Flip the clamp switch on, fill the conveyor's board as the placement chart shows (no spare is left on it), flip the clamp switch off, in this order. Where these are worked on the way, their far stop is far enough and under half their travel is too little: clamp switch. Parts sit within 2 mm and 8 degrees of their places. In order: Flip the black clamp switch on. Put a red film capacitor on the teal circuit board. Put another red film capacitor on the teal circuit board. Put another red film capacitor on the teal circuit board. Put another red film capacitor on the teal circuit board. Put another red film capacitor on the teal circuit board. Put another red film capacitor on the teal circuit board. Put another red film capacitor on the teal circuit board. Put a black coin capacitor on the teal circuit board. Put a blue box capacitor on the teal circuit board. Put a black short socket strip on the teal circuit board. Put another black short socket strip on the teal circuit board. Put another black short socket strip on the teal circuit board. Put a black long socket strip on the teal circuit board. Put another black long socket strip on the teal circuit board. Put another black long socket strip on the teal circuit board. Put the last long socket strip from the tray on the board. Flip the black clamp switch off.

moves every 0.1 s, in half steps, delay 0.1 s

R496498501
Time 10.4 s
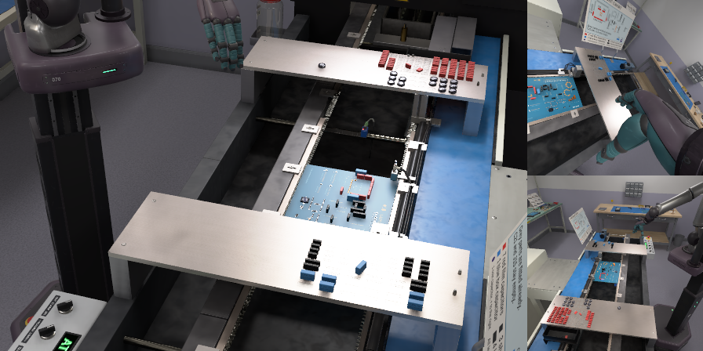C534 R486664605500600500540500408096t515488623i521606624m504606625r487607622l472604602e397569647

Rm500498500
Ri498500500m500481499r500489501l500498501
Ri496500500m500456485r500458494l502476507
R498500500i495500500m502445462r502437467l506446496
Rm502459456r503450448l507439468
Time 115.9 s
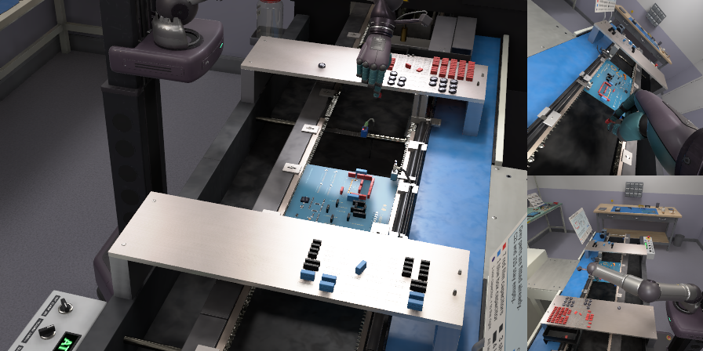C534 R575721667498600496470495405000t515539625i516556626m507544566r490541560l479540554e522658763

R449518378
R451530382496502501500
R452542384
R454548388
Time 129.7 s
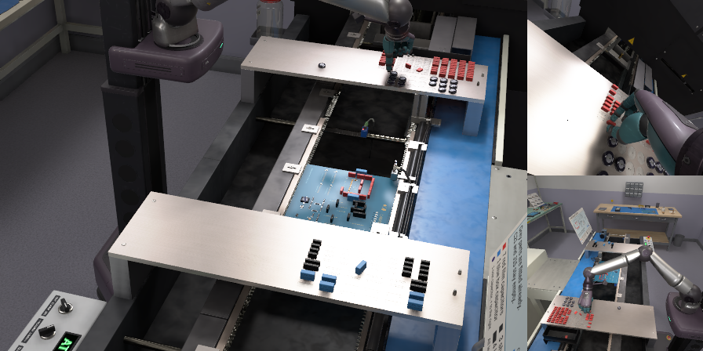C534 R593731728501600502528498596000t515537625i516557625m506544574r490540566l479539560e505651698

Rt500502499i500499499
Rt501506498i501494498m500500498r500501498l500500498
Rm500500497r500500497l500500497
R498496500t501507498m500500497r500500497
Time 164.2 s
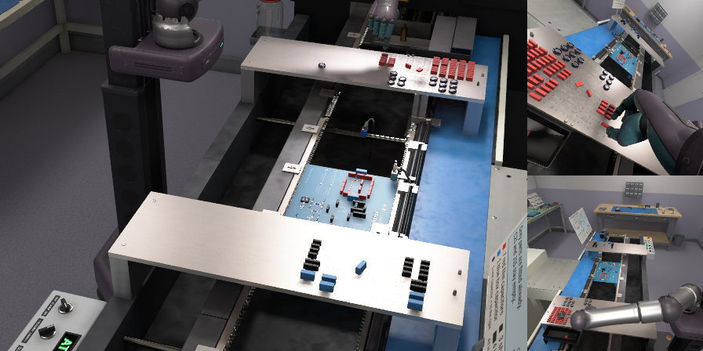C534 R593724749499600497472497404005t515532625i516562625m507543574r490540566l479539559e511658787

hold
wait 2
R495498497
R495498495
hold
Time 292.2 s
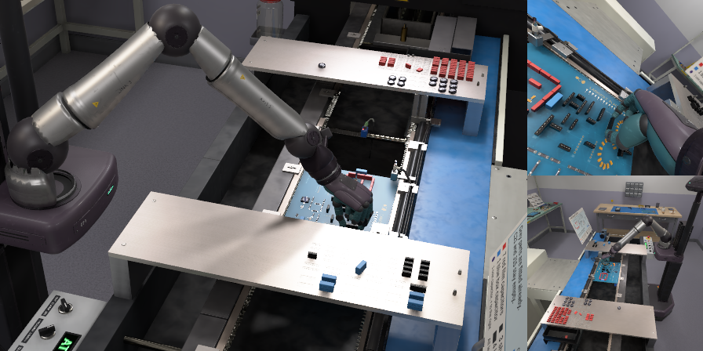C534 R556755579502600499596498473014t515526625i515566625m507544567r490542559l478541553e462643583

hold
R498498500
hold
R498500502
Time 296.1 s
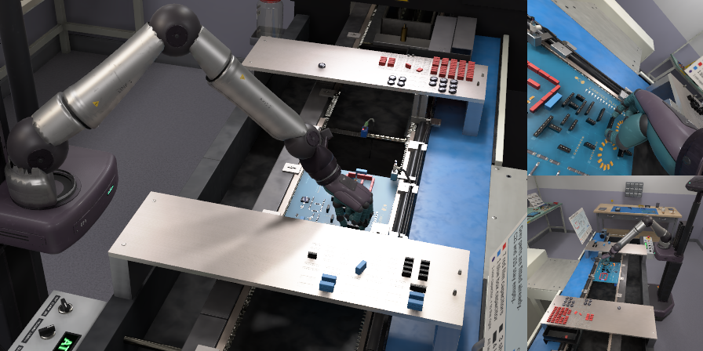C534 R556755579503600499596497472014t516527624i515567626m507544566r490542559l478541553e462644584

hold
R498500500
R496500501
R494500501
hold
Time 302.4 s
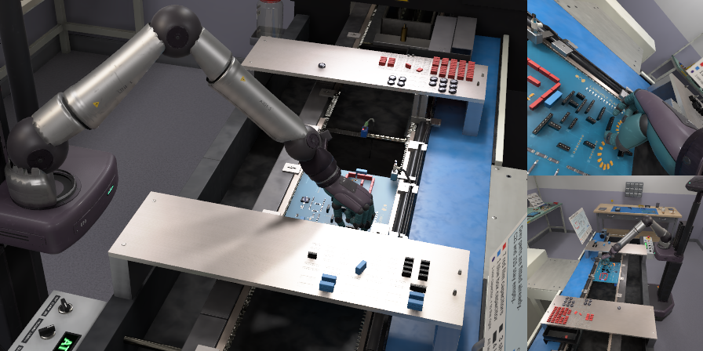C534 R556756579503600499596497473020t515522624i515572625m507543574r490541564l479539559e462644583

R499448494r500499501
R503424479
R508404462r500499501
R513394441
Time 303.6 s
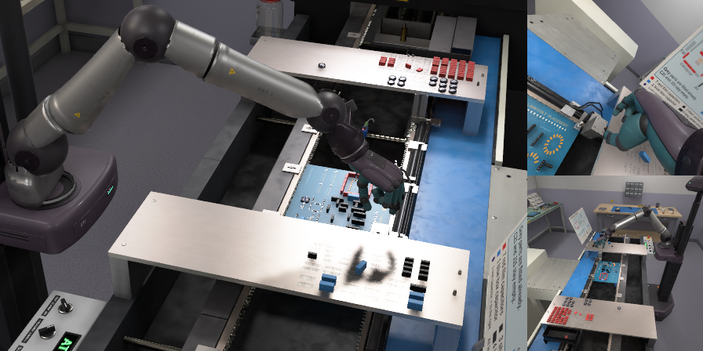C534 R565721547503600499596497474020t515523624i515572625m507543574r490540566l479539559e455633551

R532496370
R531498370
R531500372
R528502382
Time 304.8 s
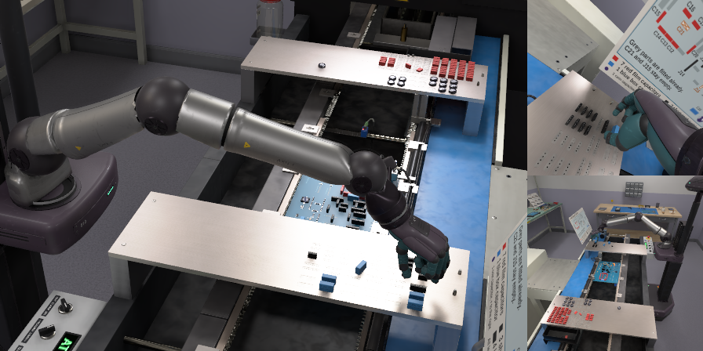C534 R577725504503600499596497473020t515523624i515572625m507543574r490540566l479539559e463653527

R494518499502502500500
R494526499
R496526501
R498520500
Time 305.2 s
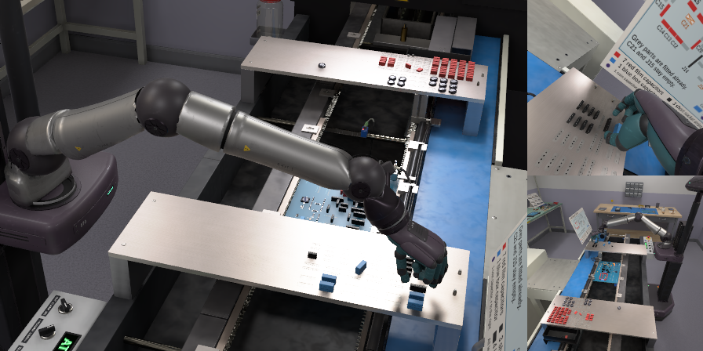C534 R576728504503600500596497472020t515523624i515572625m507543574r490540566l479539559e463653527

R498516500
hold
hold
hold
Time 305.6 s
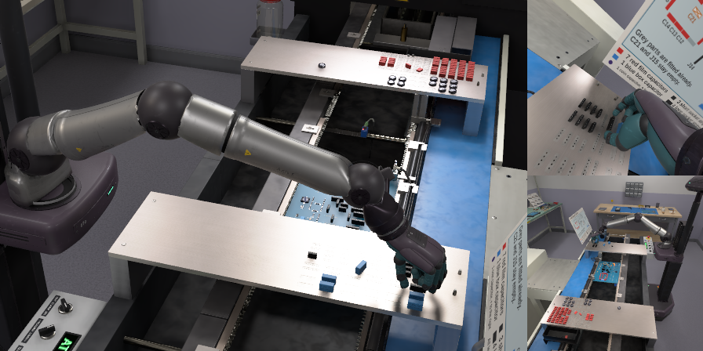C534 R576731504503600500596497472020t515522624i515572625m507543574r490540566l479539559e464654527

Rt500505500i500495500
hold
Rt500505500i500495500
Rt500502500
Rt500504499i500496499r500500499
Rt500506498i500494498m500500497r500500497l501500498
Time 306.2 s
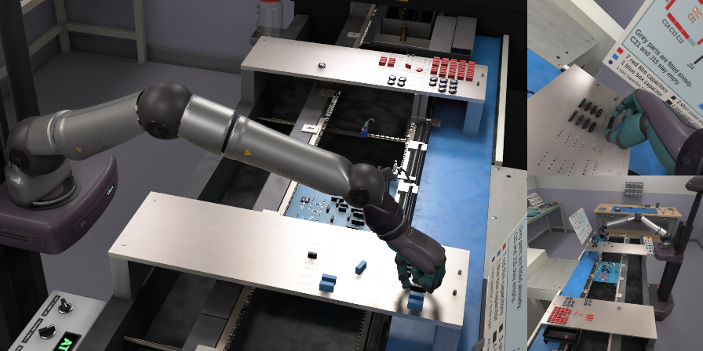C534 R576731504503600500596497472014t515526624i515567625m507543574r490540565l479539559e464655527

Rt500507498i501493498
R498494500i501494499m500500497r500500497l501500497
R498486500t500506499m500500497r500500497
R498468500m500500497l500500498e495494497
R495452507e490484500
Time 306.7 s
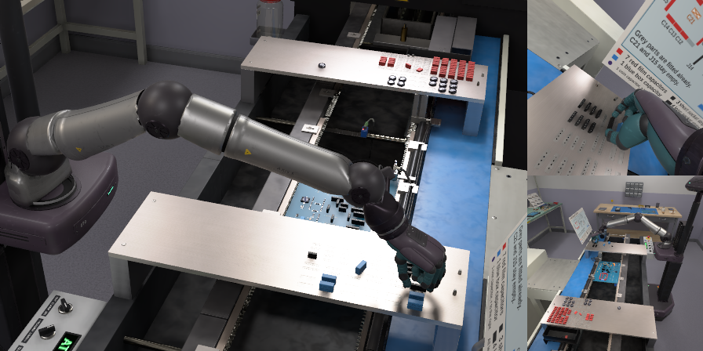C534 R577730504503600500596497472013t515527624i515567625m507544570r490540562l479539556e464654527

R481448535m500500497r500501498l500501498
R469454572
R457470602
R453484615
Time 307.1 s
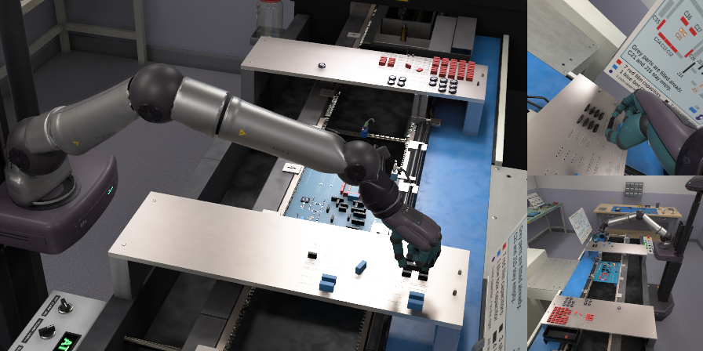C534 R573722512503600500596497472014t515527624i515567625m507544566r490541560l479540554e461648529

R450494619
R450498621
R448498621
R448500621
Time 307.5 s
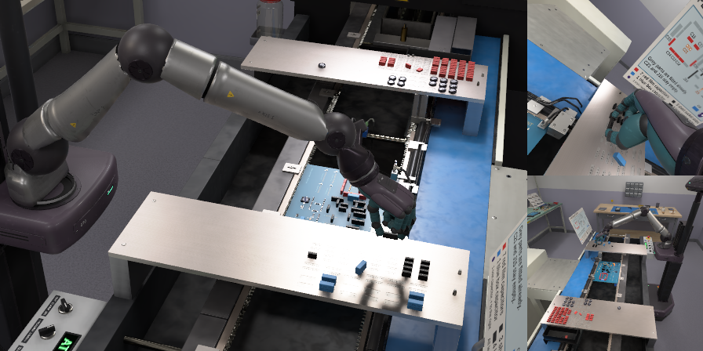C534 R565721532503600500596497472013t515527624i515567625m507544566r490541559l479540554e455635541

R448502621
R450506621
R450518619
R451532615
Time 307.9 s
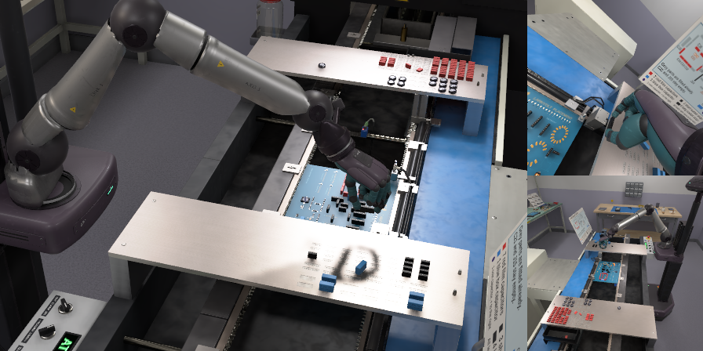C534 R555722556503600500596497472013t515527624i515567625m507544566r490541559l479540554e449627558

R454552606
R457566600500498500500e504510580
R460580593e511520585
R463586587e514530591
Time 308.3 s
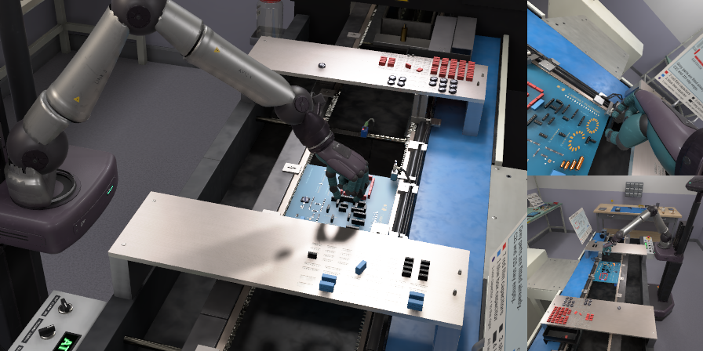C534 R548733574503600500596497472013t515527624i515567625m507544566r490541559l479540554e449628573

R469588572e518538590
R476582552e519542582
R486570528e520540562
R492554511e517536544
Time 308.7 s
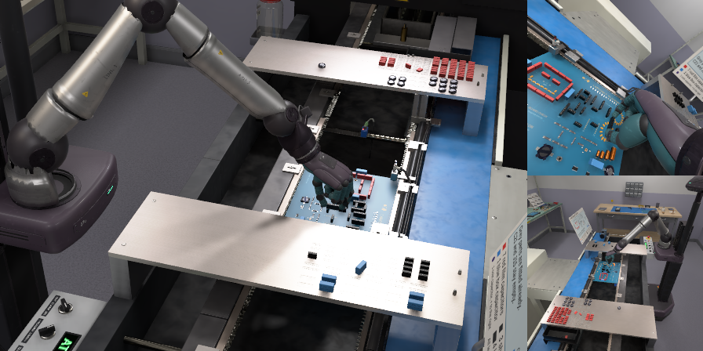C534 R544747585503600500596497473013t515527624i515567625m507544566r490541559l479540554e452634587

R496532501e512524524
Re506512511
R498502498
hold
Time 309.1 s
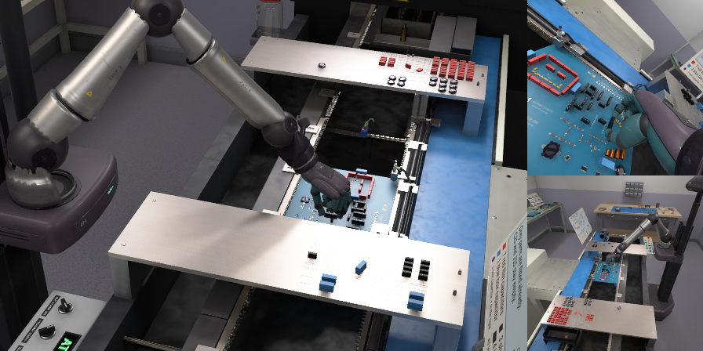C534 R544752585503600500596497473013t515527624i515567625m507544566r490541559l479540554e453637590

hold
R498502500500502500500
R498508500
R498512502
R498512502500502498500t501506499r500501499l500501499
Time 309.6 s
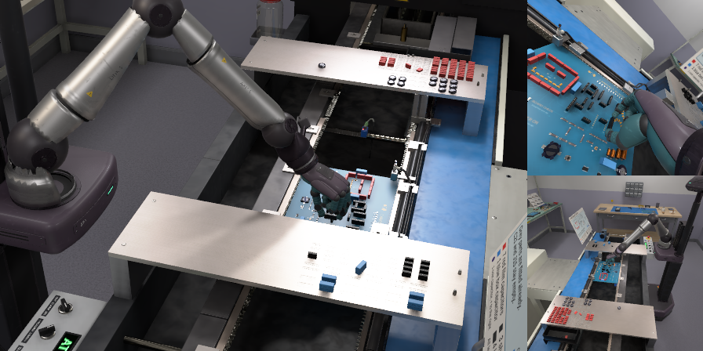C534 R544753585503600500596497472013t515527624i515567625m507544566r490541559l479540554e454637591

R498510500
R498508500
hold
R498502498
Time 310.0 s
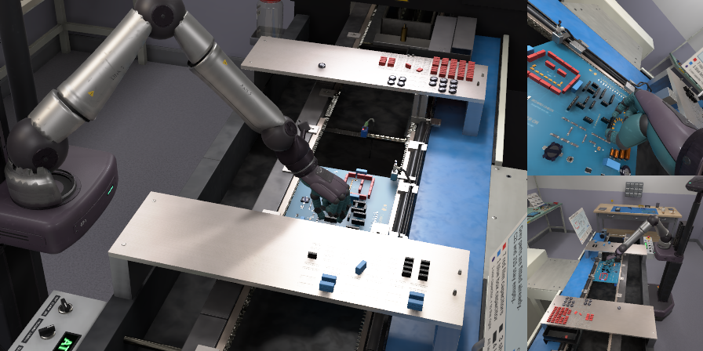C534 R544755585503600499596497471013t515527624i515567625m507544566r490542559l478541553e454639593

R498500498
R498500498
R500500498
hold
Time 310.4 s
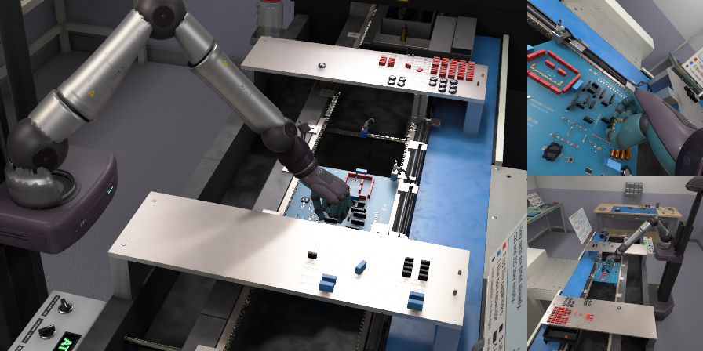C534 R544755585503600499596497471013t515527624i515567625m507544566r490542559l478541553e454640594

hold
R498500500
hold
R496498501
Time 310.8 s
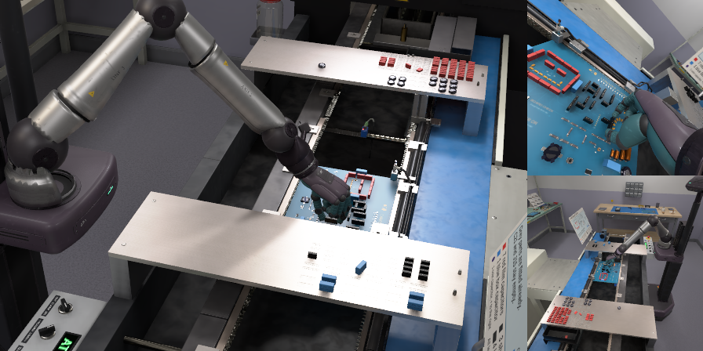C534 R544755585503600499596497471013t515527624i515567625m507544566r490542559l478541553e455640593

R494498499
hold
R495500497
R497500496
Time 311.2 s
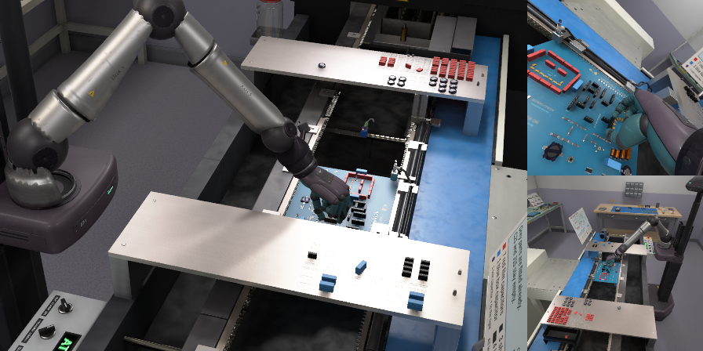C534 R544755585503600499596497471013t515527624i515567625m507544566r490542559l478541553e454640594

R499500496
hold
R500500498
R498502500
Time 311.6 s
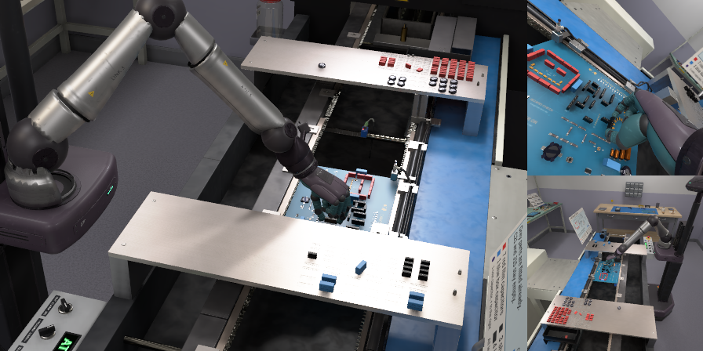C534 R544755585503600499596497471013t515527624i515567625m507544566r490542559l478541553e454640593

hold
hold
hold
R498496498
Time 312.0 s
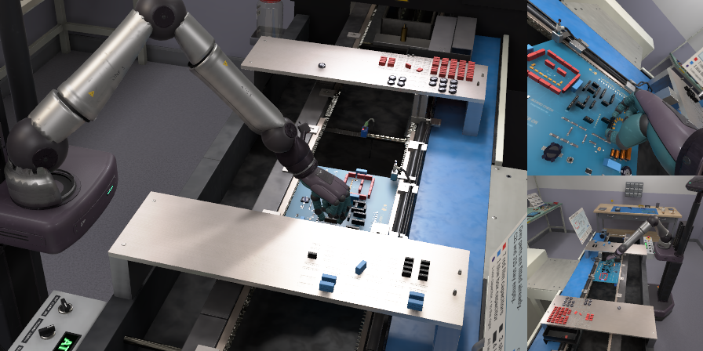C534 R544756585503600499596497471013t515527624i515567625m507544566r490542559l478541553e454640594

R498490498
R498486498
R498486500
hold
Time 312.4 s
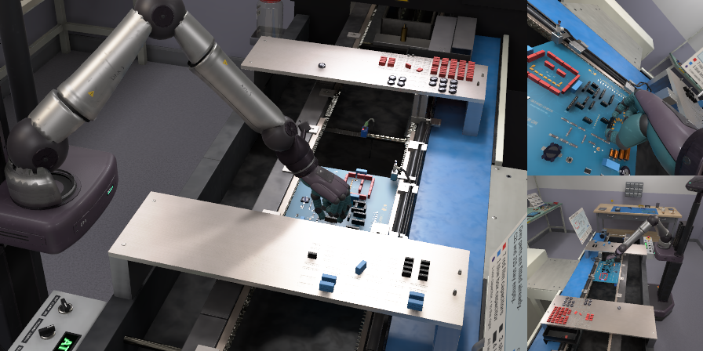C534 R544754585503600499596497471013t515527624i515567625m507544566r490542559l478541553e454639593

hold
hold
R497502496500498500500
R495504497
R495506497
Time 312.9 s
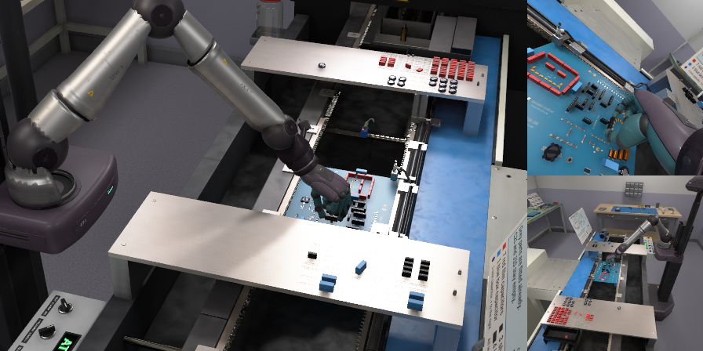C534 R544754585503600499596497472013t515527624i515567625m507544566r490542559l478541553e454639593

R498504498500498500500
R498504498
hold
R497502496
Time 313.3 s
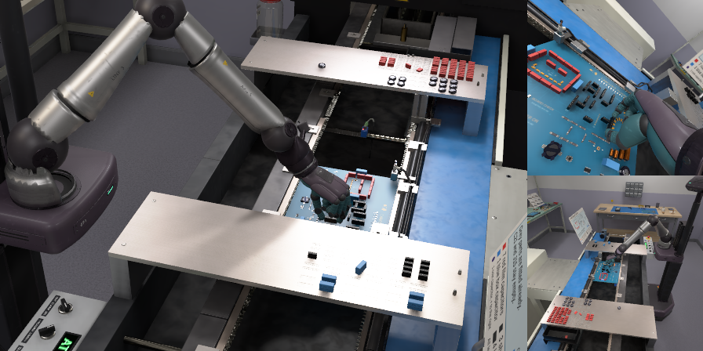C534 R544755585503600499596497473013t515527624i515567625m507544566r490542559l478541553e454639593

hold
R500500498
hold
hold
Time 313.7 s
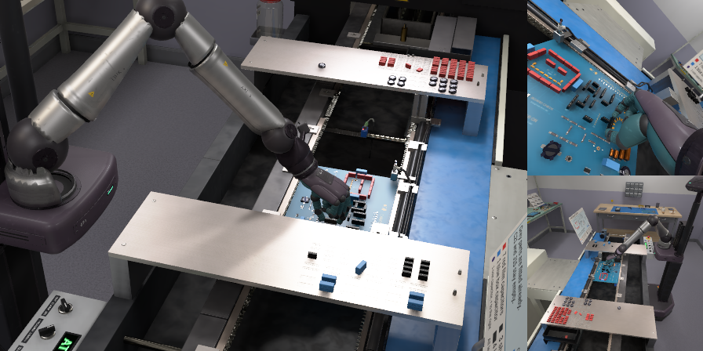C534 R544756585503600499596497473013t515527624i515567625m507544566r490542559l478541553e455640593

R500498500
R498498500
R496498501
R494498499
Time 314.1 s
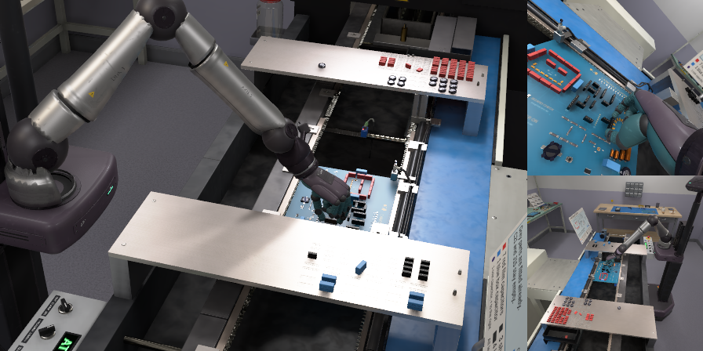C534 R544756585503600499596497473013t515527624i515567625m507544566r490542559l478541553e455640593

hold
R495498497
R497498496
R499500496
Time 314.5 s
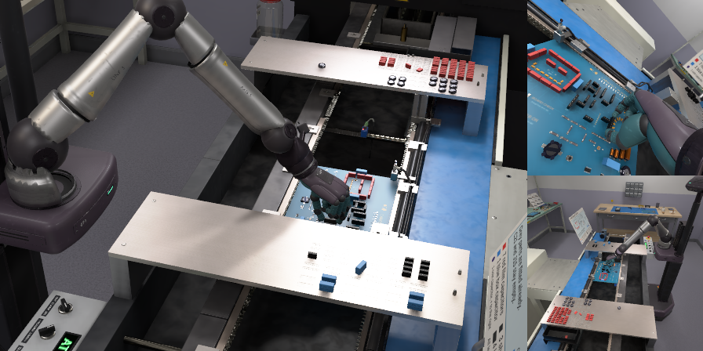C534 R544756585503600499596497473013t515527624i515567625m507544566r490542559l478541553e454640593

hold
hold
R498500500
hold
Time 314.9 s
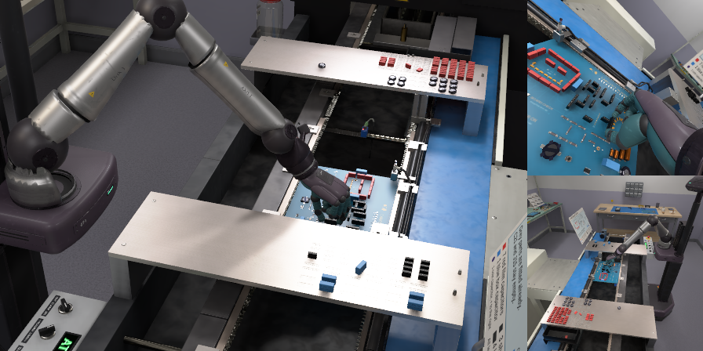C534 R544756585503600499596497473013t515527624i515567625m507544566r490542559l478541553e455640593

R498500500
hold
hold
hold
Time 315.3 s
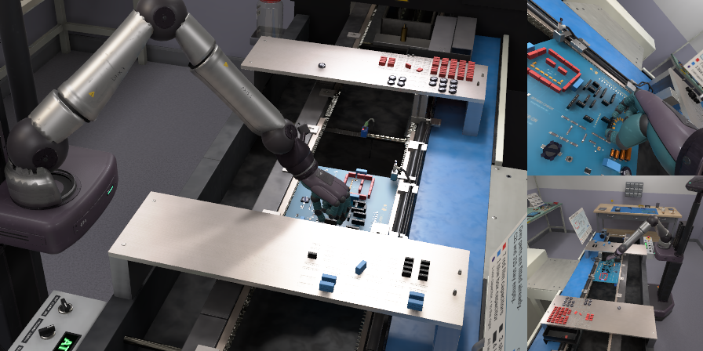C534 R544756585503600499596497473013t515527624i515567625m507544566r490542559l478541553e455640593

R498500498
hold
hold
hold
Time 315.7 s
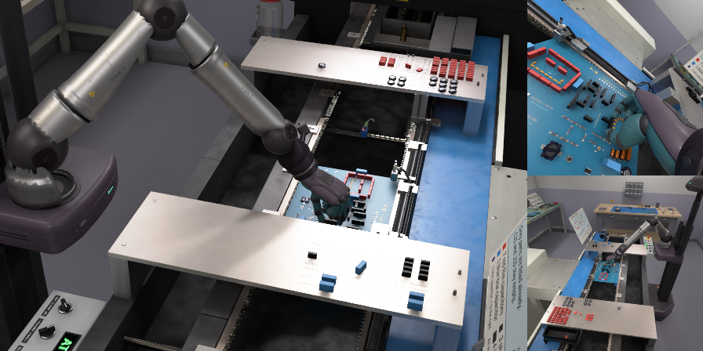C534 R544756585503600499596497473013t515527624i515567625m507544566r490542559l478541553e455640593

Rt501504499i500495499
Rt500501500i500498500
Rt500499500i500501500
Rt500497500i501503500
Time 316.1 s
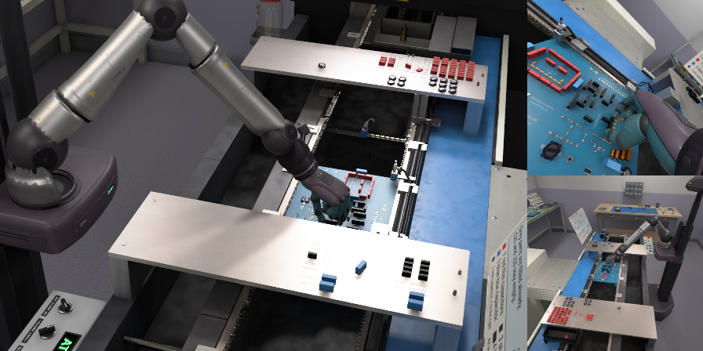C534 R544756585503600499596497473015t516526625i515567626m507544566r490542559l478541553e455640593

Rt500496500i500504500
Rt500497500i500503500
Rm500500503r500500502l500499502
Rm500500506r500500503l500499504
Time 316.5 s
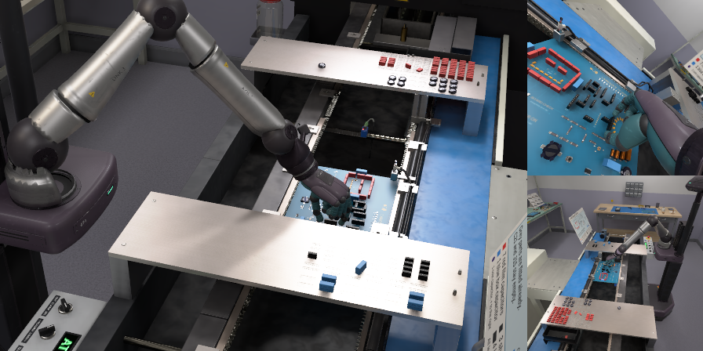C534 R544756585503600499596497473020t515522624i515571626m507544566r490542559l478541553e455640593

Rm500500506r500500504
Rm499500505r500500503l501499504
hold
R498492498r500500502l500500502
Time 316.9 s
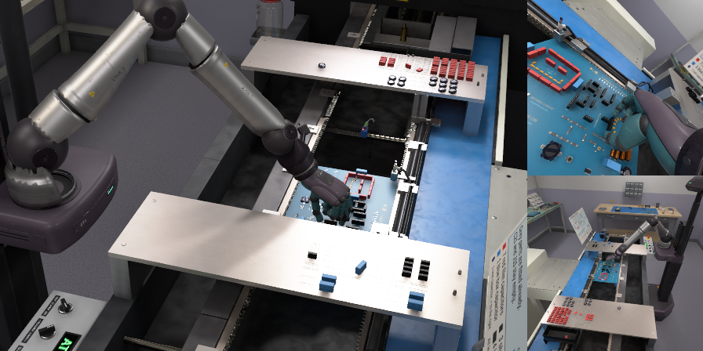C534 R544756585503600499596497473020t515522624i515571626m506543573r490542563l479539558e455640593

R498484498l500500501
R498472498
R495458497r500499501e487472470
R487442484
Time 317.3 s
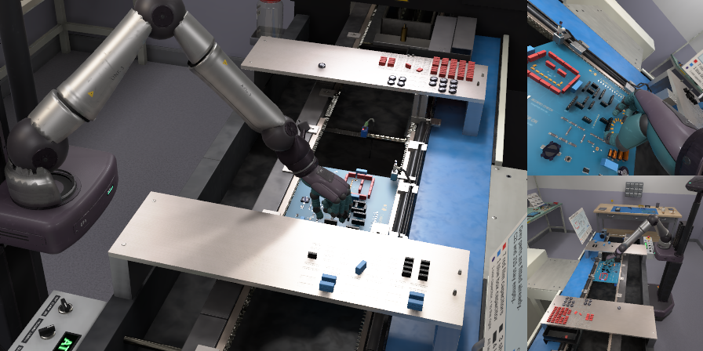C534 R544752585503600499596497473020t515522624i515572626m506543574r490541565l479539559e454638591

R477430467r500499501
R463428445
R455432434
R455442432
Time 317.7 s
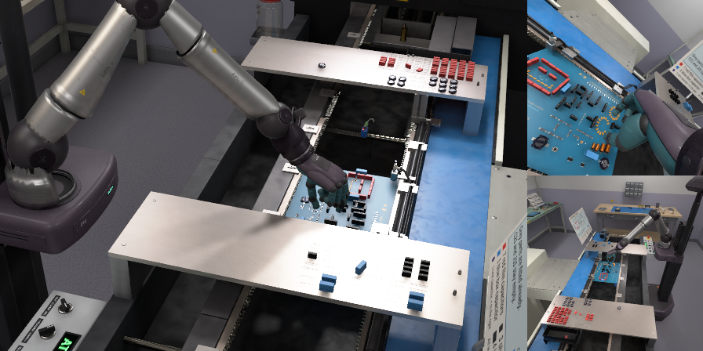C534 R540742579503600499596497472020t515522624i515572626m506543574r490540566l479539559e449630584

R460450437
R468462450500500502500
R474472464
R484484478
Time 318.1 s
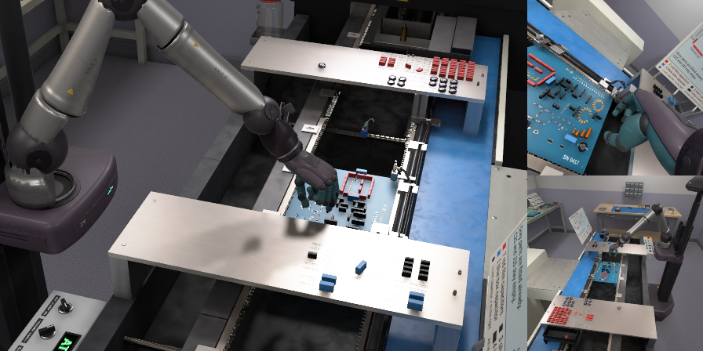C534 R534734569503600499596497473020t515522624i515572626m506543574r490540566l479539559e441623575

hold
R495496497
hold
hold
B499500500
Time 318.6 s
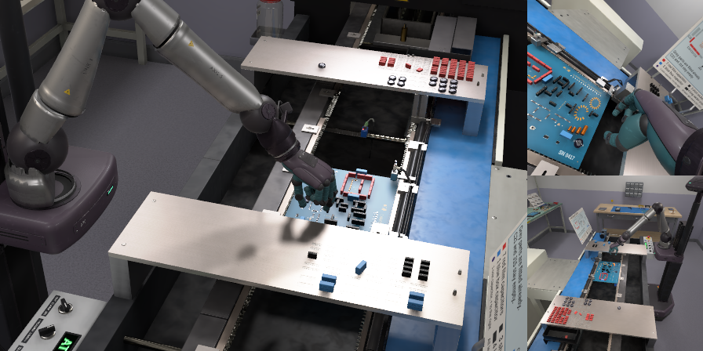C534 R533733567502600499596497473020t515522624i515572626m506543574r490540566l479539559e439621572

B493501499
B481504496
B467506493
B455508491
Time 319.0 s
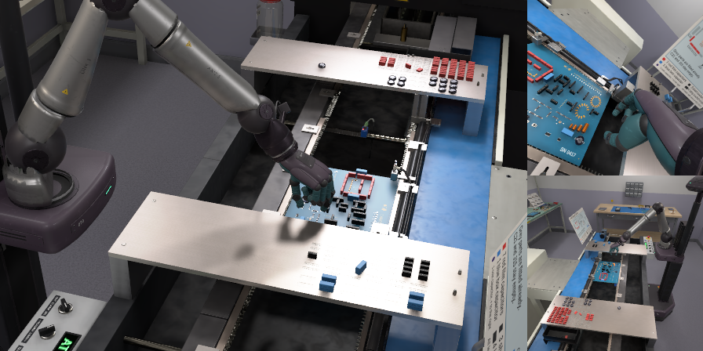C534 R530733567502600500596498472020t515522624i515572626m506543574r490540566l479539559e436621573

B446509490
B440511489
B438511488
B440511488
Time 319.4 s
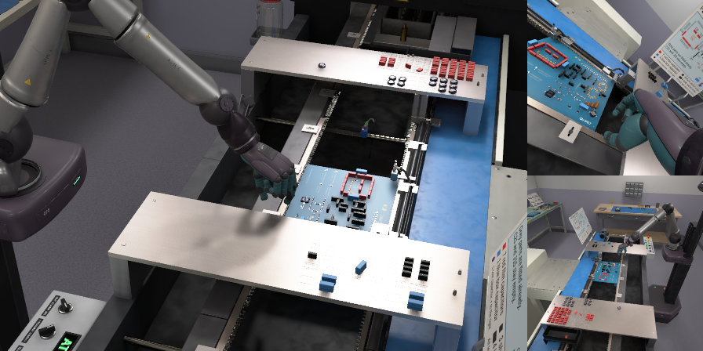C534 R509732574502600499595497469020t515522624i515572626m506543574r490540566l479539559e416621582

B445510489
B452509490
B462507492
B475505495
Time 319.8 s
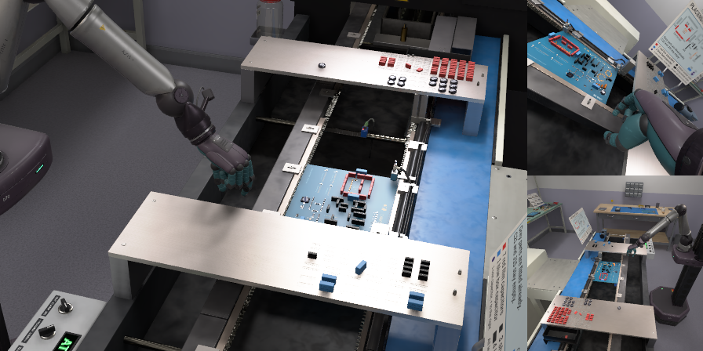C534 R488732580503600499594497466020t515522624i515572626m506543574r490540566l479539559e395621591

B488502498
hold
hold
hold
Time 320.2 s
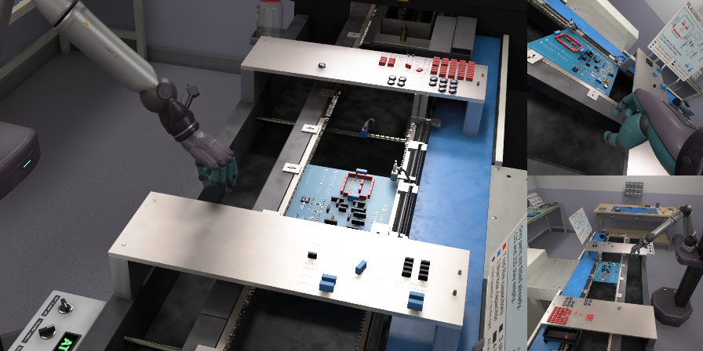C534 R481733582503600499594497465020t515522624i515572626m506543574r490540566l479539559e389621594

hold
hold
hold
hold
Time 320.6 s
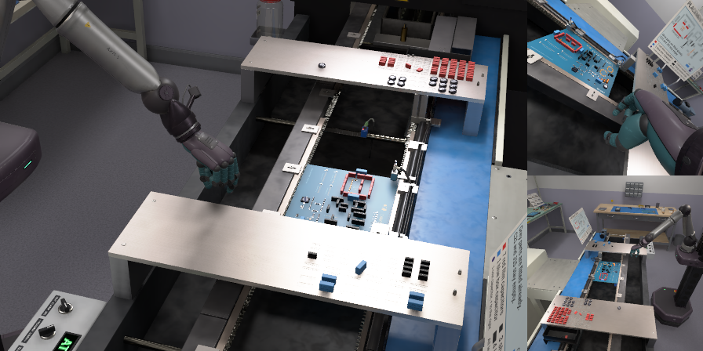C534 R482733582502600499594497465020t515522624i515572626m506543574r490540566l479539559e389621594

R483482495t500503500i500497500
R466466489t500507499i500493499
R446448480500506500500t500503500i500497500
R433442472500512500500t500509498i500491498m500500499r500500499l500500499
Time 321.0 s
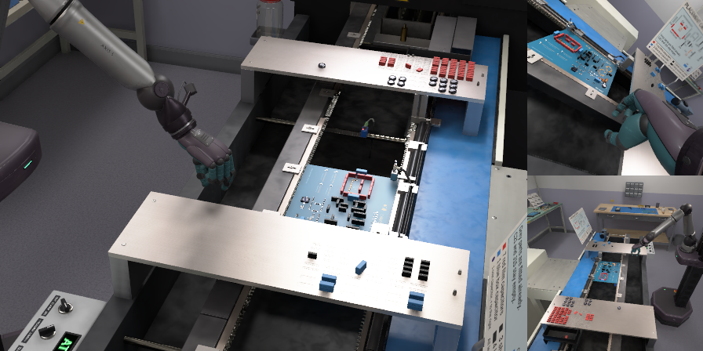C534 R479729581502600499594497465014t515526624i516567625m506543574r490540566l479539559e387619593

R430448464500524500500t499499500i499501500m500500501r500500501l501500500
R430462456500536500500r500500501
R434478450500544502500l500500501
R435488443500546502500
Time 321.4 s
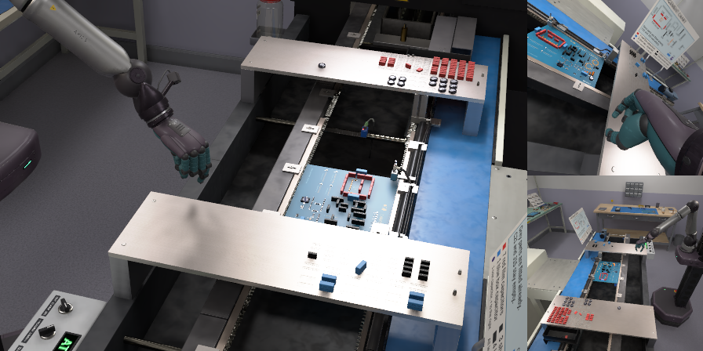C534 R467721575502600499587497451013t515527624i515567625m506543574r490540566l479539559e374614593

R434492441500548502500
R436496439500548500500
R436498439500548500500
R436500439500546500500
